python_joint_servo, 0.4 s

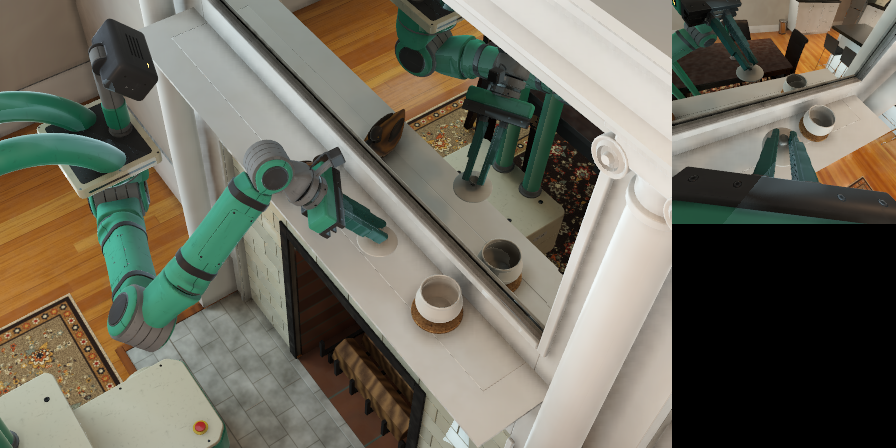R joints 111 102 -44 97 -88 92 22, 367 -534 136, 61 -35 -71, -51 -86 -1, 19. Camera -267 -1313 1421, 35 51 -78, 82 -57 0
arm.servo_j([1.930, 1.775, -0.765, 1.694, -1.535, 1.611, 0.390])
arm.gripper.move(0.019)

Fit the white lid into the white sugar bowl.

arm.servo_j([1.785, 1.803, -0.835, 1.272, -1.531, 1.603, -0.008])
arm.gripper.move(0.000)
